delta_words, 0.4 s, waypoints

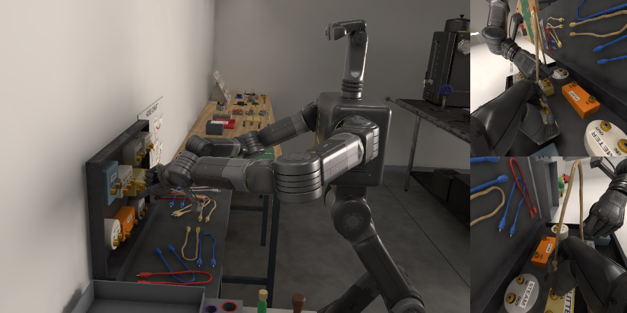R -237 538 1262, -72 69 3, -4 0 -100, 0, tips 15 41 105, 20 48 107, 7 45 62, -10 43 56, -22 42 51. L -246 471 1125, -86 50 12, -20 -10 -97, 13, tips 18 -27 106, 17 -67 108, 6 -44 74, -10 -40 66, -21 -39 59. Base. Camera 1513, 1 29 96, 100 -4 0

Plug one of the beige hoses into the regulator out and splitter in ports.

R right 39 down 60 near 6 tipnear 7 cw 15 tipright 21t504514492i503487489m500499501r500500500l500500500 L right 0 open 1t500500500i500500500m500500500r500500500l500500499 B500500500
